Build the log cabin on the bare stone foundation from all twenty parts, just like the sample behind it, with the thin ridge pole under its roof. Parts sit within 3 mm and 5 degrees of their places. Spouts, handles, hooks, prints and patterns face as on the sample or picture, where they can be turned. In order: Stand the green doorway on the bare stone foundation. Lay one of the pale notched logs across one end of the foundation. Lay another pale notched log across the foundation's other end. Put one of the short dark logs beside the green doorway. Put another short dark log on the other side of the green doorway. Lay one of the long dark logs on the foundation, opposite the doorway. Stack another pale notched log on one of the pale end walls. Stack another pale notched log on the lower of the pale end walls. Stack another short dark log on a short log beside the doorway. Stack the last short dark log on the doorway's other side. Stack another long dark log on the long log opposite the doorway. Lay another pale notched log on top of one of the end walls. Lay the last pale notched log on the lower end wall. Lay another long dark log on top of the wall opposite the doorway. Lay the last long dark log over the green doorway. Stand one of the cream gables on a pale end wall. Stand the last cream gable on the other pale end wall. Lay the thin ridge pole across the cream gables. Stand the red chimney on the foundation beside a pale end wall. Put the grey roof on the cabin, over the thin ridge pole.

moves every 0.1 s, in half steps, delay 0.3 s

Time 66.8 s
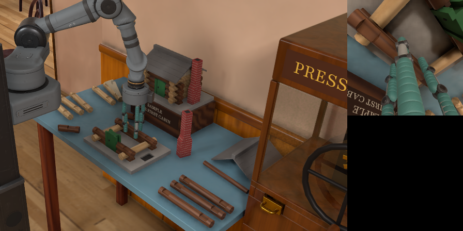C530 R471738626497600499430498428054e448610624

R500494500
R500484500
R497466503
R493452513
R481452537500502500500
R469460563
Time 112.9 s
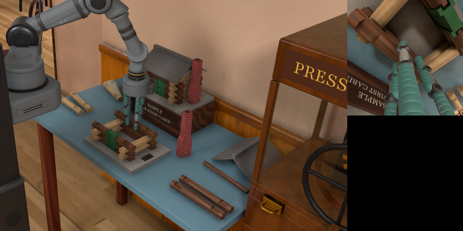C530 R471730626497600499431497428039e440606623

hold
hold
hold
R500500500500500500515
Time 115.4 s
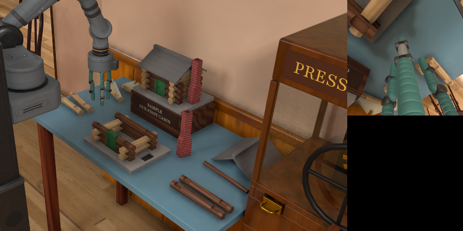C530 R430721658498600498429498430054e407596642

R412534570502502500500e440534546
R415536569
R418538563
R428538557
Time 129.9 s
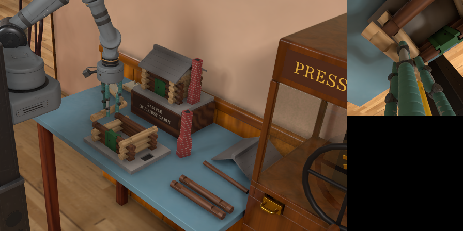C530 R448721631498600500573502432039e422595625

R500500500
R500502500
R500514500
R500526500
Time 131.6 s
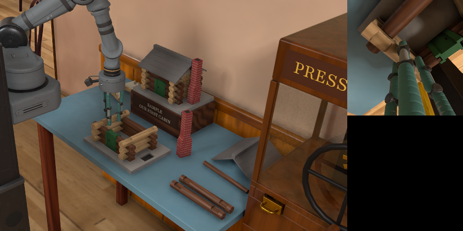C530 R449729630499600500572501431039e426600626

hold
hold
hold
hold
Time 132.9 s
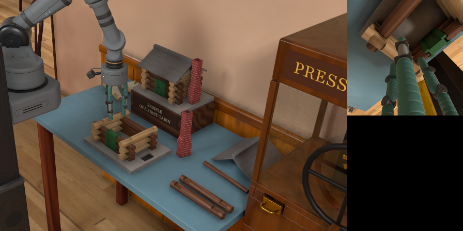C530 R453719626499600500566500425054e424594623

R584490419498544500500
R586492419498544500500
R586498419498544498500
R586504419500542498500
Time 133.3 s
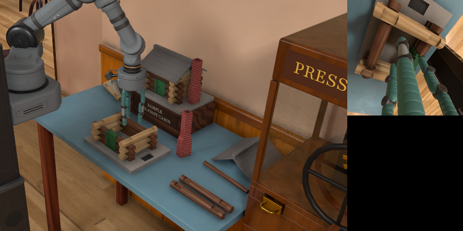C530 R471715609498600500540501408054e433595613

R584512420500542498500
R584522420500542498500
R583528422498542498500
R583532422498542498500e564560451
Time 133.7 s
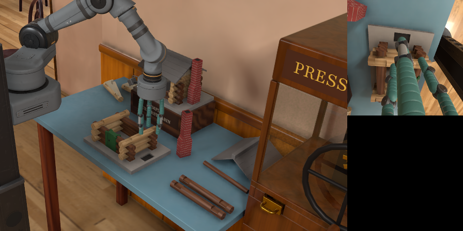C530 R489715592498600500508501400054e447600604

R583534422498542498500
R581536424500540498500
R583538424500540498500
R583540424498540498500
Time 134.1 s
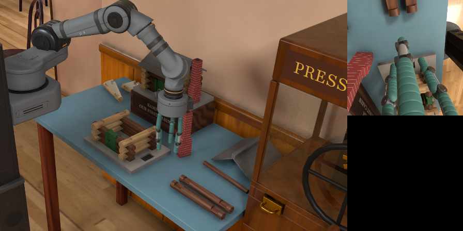C530 R507721575497600500476500403054e462611593

R580540426498540498500
R575540431499538496500
R569540438499534496500
R550532458501524496500
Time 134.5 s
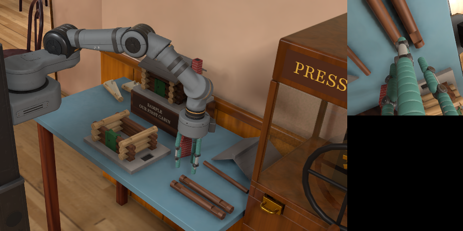C530 R527730557496600501445498417054e481629576

R530524478501512496500
R514512493
R504502501498500498500
hold
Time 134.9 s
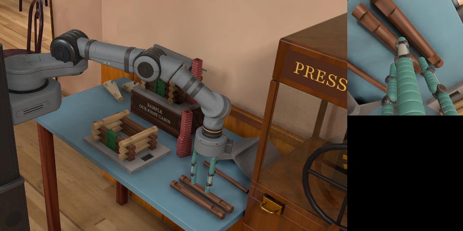C530 R537738546497600501430499428054e489641566

hold
R502518500
R502534502500500498500
R500536502
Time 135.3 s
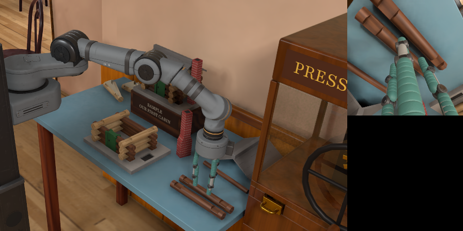C530 R538738546498600501430499428054e489641566

R502526500
R502518500
R500514498
hold
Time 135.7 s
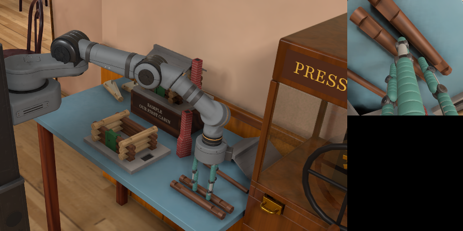C530 R538744547498600501430500429054e489645566

R500502500
hold
hold
R500500500500500500475
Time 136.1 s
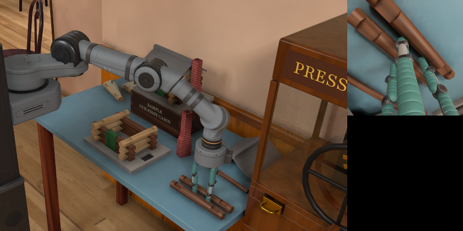C530 R538746547499600501430500429054e489647565

hold
hold
hold
hold
hold
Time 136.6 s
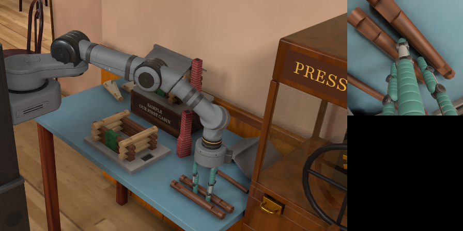C530 R538746547499600501430500429042e489647565

hold
hold
R500496500
R500490500e500502502
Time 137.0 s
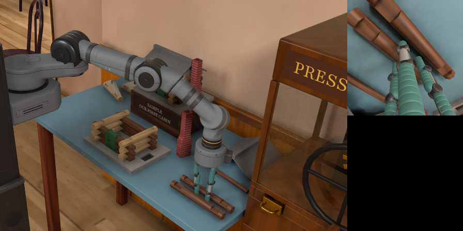C530 R538746547499600501430500429039e489647565

R498476502
R495458505
R485442519
R467436538
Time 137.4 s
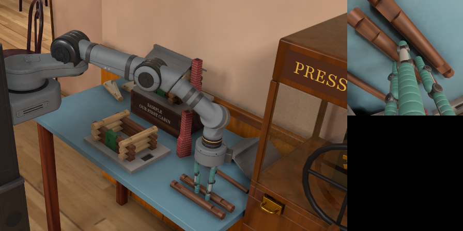C530 R538744547499600501430500428039e488646566

R452438557
R441442573
R433446579
R430450581
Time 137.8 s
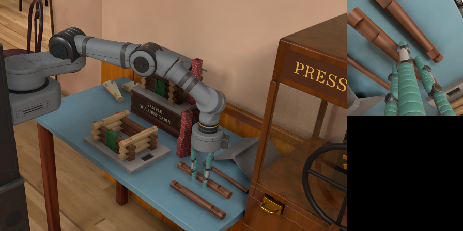C530 R532731554500600501430501429039e482633574

R430452581
R432454583
R432458585
R430466585
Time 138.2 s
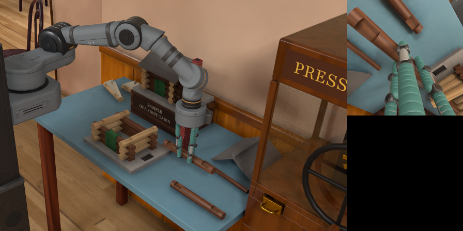C530 R520721569500600501430501429039e472622585

R427480586e437466553
R427492588
R426502590
R426506590
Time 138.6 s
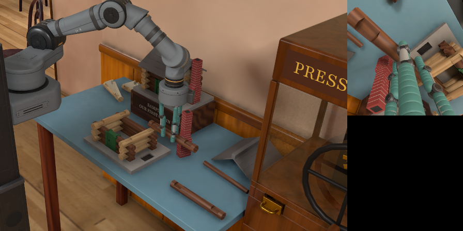C530 R505713586500600500430500429039e458609598

R426510590
R427512588
R430514585
R435516580
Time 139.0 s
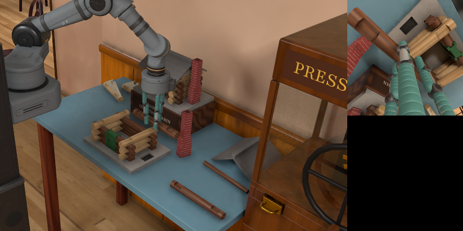C530 R489713605499600500430500429039e444603609

R449516562e470506532
R469514538
R486510517
R495504505
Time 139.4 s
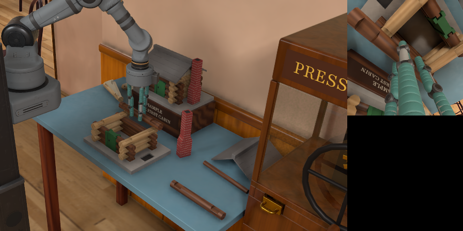C530 R473717624499600500430499429039e432601620

R500502502
hold
hold
R500502502500498502500
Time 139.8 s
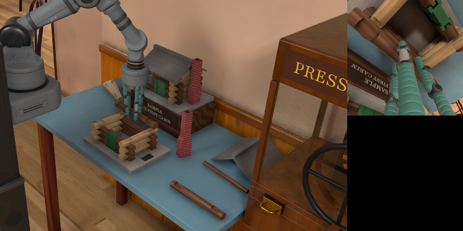C530 R471718626499600500430499429039e431602621

R500506502497498503500
R500518502
R500528502
R500530500
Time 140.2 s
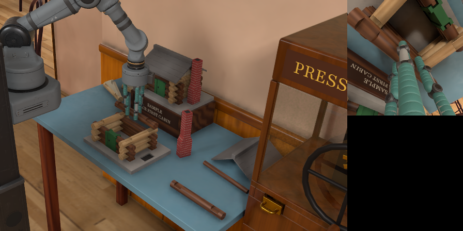C530 R471719626498600500431498428039e432602622

R500524500
R500512500
hold
R498500500
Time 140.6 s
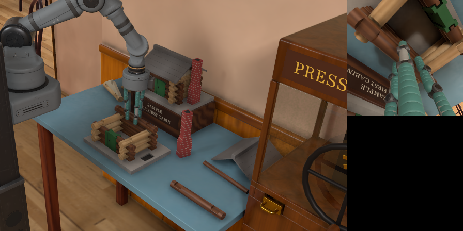C530 R471724627497600499431497428039e434605623

hold
R500500500500500500515
hold
hold
hold
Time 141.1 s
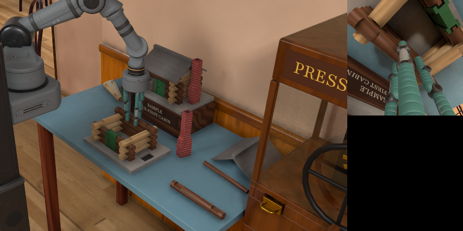C530 R471725627497600499431497428040e434606623

hold
hold
hold
hold
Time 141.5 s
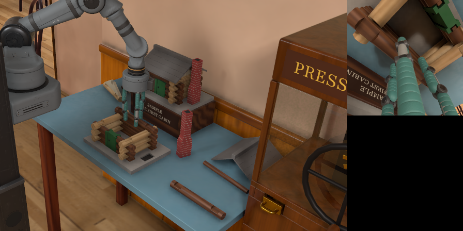C530 R471725627497600499431497428054e434606623

R500494500
R500484498
R501466494
R507452487
R522452464
R540462441
R555474420
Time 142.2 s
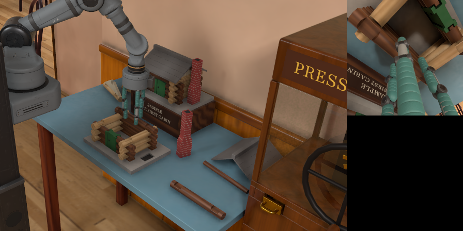C530 R471720626497600499431497428054e432602622

R562484409e540510452
R563490403e544518449
R563496403500500498500
R563508403
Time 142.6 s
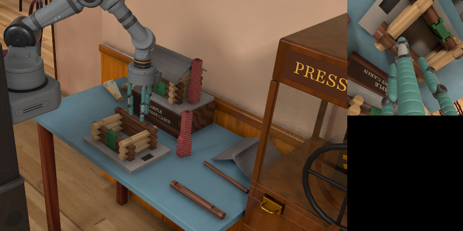C530 R480712613497600499431498428054e439600613

R564520406
R562528405500500500500
R562532407
R562534407500500498500
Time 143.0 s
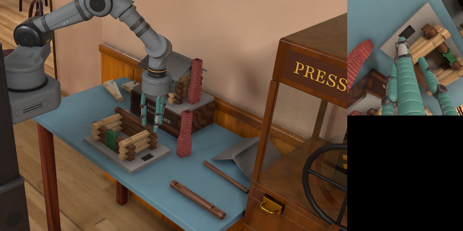C530 R492712595498600500431498428054e447604604

R562536409
R562538409
R562540409e551560438
R562542409
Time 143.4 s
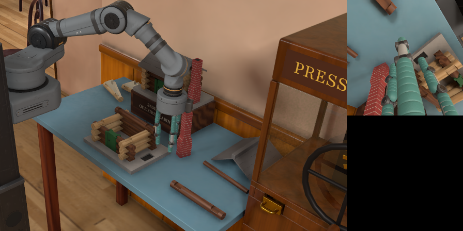C530 R508720572497600500431498428054e465616588

R559544413501500496500
R555544418
R549544427
R536534451
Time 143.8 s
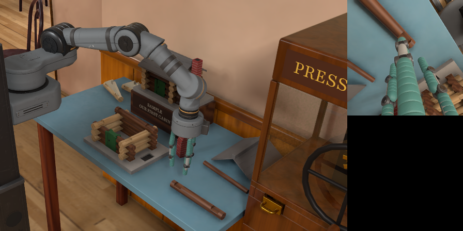C530 R519728555497600501431498428054e474626577

R522522474
R512510492
hold
hold
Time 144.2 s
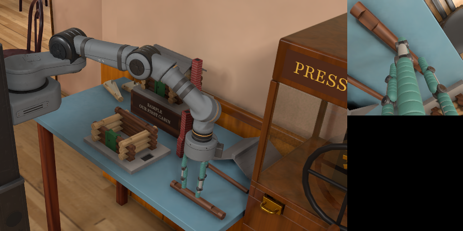C530 R529737539497600501431499428054e484639562

hold
R500518500
R500534502
R500536502500498500500
